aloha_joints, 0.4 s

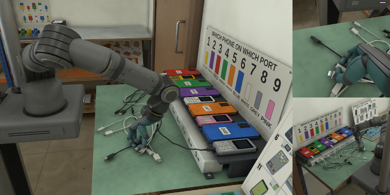R joints 67 61 59 98 128 -83 74, 363 -184 4, -9 -49 -87, -58 73 -35, 4, tips 15 27 91, 15 50 92, 5 37 62. Torso joints 564. Base. Camera 297 -776 502, 14 88 -46, 99 -15 1
[1.166, 1.072, 1.030, 1.708, 2.235, -1.450, 1.293, 0.04, 0.015, 0.027, 0.091, 0.015, 0.050, 0.092, 0.005, 0.037, 0.062, 0.564, 0.000, 0.000, 0.000]

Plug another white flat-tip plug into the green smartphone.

[1.166, 1.074, 1.027, 1.708, 2.230, -1.444, 1.294, 0.00, 0.015, 0.029, 0.089, 0.016, 0.045, 0.090, 0.005, 0.037, 0.062, 0.564, 0.000, 0.000, 0.000]
